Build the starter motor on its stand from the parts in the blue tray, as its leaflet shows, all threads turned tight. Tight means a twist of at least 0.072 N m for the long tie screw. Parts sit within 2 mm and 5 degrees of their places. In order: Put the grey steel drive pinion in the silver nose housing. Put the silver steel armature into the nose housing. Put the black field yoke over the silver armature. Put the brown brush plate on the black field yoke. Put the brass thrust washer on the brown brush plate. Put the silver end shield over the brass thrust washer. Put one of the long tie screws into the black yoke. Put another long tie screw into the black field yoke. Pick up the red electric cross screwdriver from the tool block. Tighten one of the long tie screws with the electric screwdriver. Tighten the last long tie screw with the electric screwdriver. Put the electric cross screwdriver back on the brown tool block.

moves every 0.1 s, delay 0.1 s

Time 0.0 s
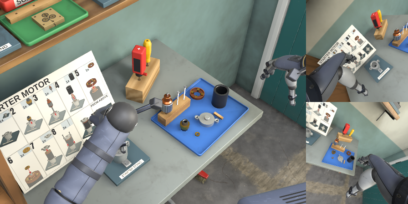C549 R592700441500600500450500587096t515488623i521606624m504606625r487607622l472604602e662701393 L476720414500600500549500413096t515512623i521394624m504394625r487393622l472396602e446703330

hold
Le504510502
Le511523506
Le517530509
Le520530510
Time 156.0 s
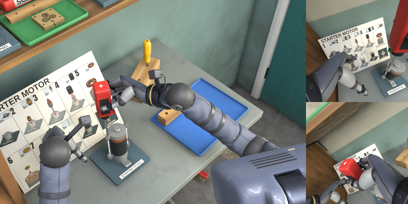C549 R468702429413538470468500595036t517519625i522570625m505570625r488570621l473565609e578738413 L445733412528592527569500427096t515512623i521394624m504394625r487393622l472396602e446745324

hold
hold
hold
hold
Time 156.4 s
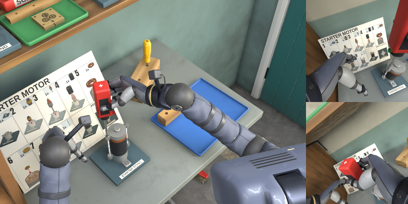C549 R468702429413538470468501595036t518519625i522570625m505570625r488570621l473565608e578738413 L445733412528592527569500427096t515512623i521394624m504394625r487393622l472396602e446745324

Rt500533490l500500501
R499506500
hold
hold
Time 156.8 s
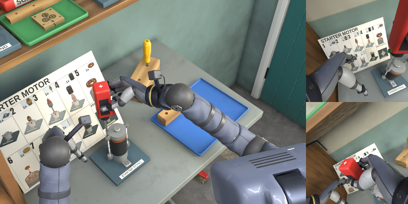C549 R468702429413539470468501595036t517519625i522570625m505570625r488570621l473565609e578738413 L445733412528592527569500427096t515512623i521394624m504394625r487393622l472396602e446745324

hold
hold
Rt499533490l500501500
hold
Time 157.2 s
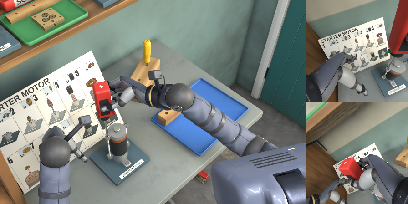C549 R468702429413539470468501595036t517519625i522570625m505570625r488570621l473565609e578738413 L445733412528592527569500427096t515512623i521394624m504394625r487393622l472396602e446745324

R499504500
R499505500l501499500
R499506500
hold
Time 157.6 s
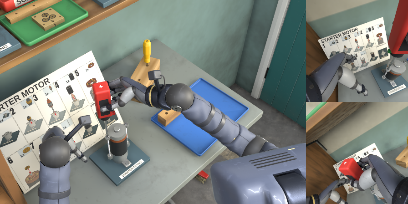C549 R468703429413539470468501595036t517519625i522570625m505570625r488570621l473565609e578738413 L445733412528592527569500427096t515512623i521394624m504394625r487393622l472396602e446745324

hold
hold
hold
hold
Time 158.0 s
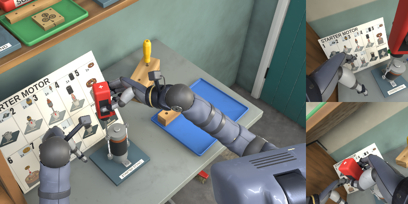C549 R468703429413539470468501595036t517519625i522570625m505570625r488570621l474565609e579738413 L445733412528592527569500427096t515512623i521394624m504394625r487393622l472396602e446745324

hold
R499505501
hold
Rt498533490r501497499
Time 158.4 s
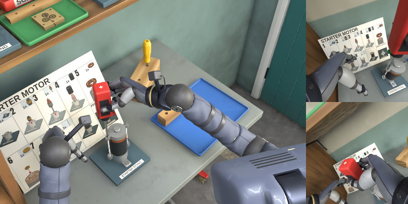C549 R468703429413538470468501595036t517519625i522570625m505570625r488570621l474565609e579738413 L445733412528592527569500427096t515512623i521394624m504394625r487393622l472396602e446745324

hold
hold
hold
hold
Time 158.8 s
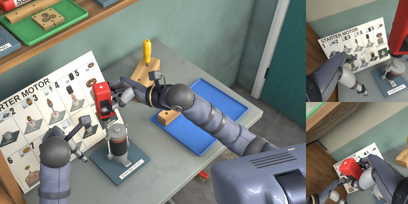C549 R468703429413538470467501595036t516519625i522570625m505570625r488571621l474566610e579738413 L445733412528592527569500427096t515512623i521394624m504394625r487393622l472396602e446745324

R499506501
Rt500532490m499487495
hold
hold
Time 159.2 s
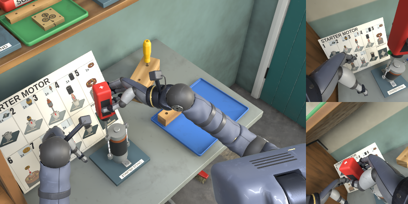C549 R469703429413538468466501594036t515520624i522571626m505572626r489573622l473566610e579738413 L445733412528592527569500427096t515512623i521394624m504394625r487393622l472396602e446745324

hold
hold
R498505503500501498500t502531491i498483495m500486494l500498499
R498503503500498498500
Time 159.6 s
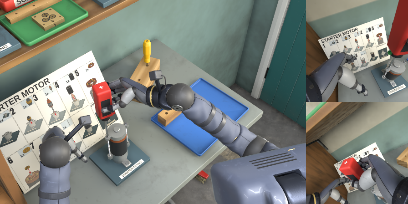C549 R468703429413538468466501594036t514520624i522571626m504572626r489573622l473566610e579738413 L445733412528592527569500427096t515512623i521394624m504394625r487393622l472396602e446745324

R498501503500496499500
R499498503500496499500
R499494502500497500500e502492506
R500490502500498500500
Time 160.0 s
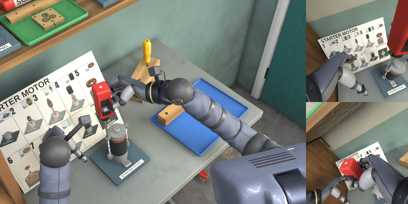C549 R468702429417540462459502591036t514520624i521570626m504571625r488572621l472565609e579736415 L445733412528592527569500427096t515512623i521394624m504394625r487393622l472396602e446745324

R501488501500498501500
R501489499501497501500
hold
hold
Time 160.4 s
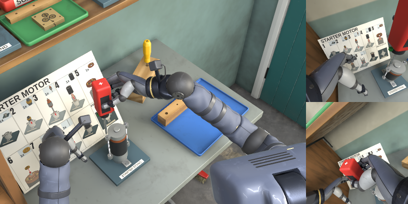C549 R468699429418539458455501589036t514519624i521570625m503571625r488572621l472564609e580733417 L445733412528592527569500427096t515512623i521394624m504394625r487393622l472396602e446745324

hold
hold
Rt504532491l503500500
hold
hold
